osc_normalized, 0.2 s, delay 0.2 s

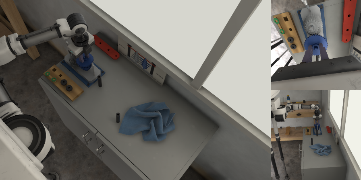R 638 248 129, 0 0 -100, 100 4 0, 23. Base. Camera 292 -294 1081, 37 25 -90, 67 -73 7

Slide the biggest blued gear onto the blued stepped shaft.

[-0.005, 0.000, -0.020, 0.000, 0.000, 0.000, 1.00, 0.000, 0.000, 0.000]
